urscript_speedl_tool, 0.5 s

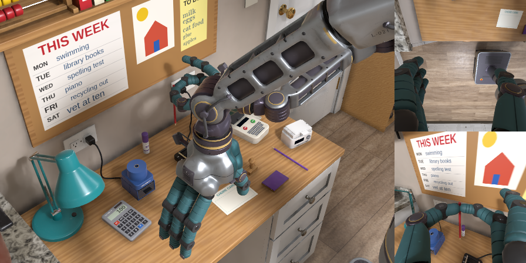R -72 938 1285, -92 8 38, 38 1 92, 0, tips 0 -15 208, 37 124 232, 0 11 211, -37 124 232. L 36 925 751, 0 100 0, 72 0 69, 202, tips 0 120 232, 37 -117 234, 0 -117 234, -37 -117 234. Camera 1298, 0 66 75, 100 0 0

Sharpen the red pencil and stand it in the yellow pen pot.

speedl(in_tool([0.008, 0.217, -0.080, -0.30, 0.00, 0.03]), a=5) # right
rq_move(255) # right
set_thumb([0.000, 0.000, 0.000]) # right
set_index([0.000, 0.000, 0.000]) # right
set_middle([0.000, 0.000, 0.000]) # right
set_ring([0.000, 0.000, 0.000]) # right
speedl(in_tool([0.001, 0.001, 0.000, 0.00, 0.00, 0.00]), a=5) # left
rq_move(0) # left
set_thumb([0.000, 0.000, 0.000]) # left
set_index([0.000, 0.000, 0.000]) # left
set_middle([0.000, 0.000, 0.000]) # left
set_ring([0.000, 0.000, 0.000]) # left
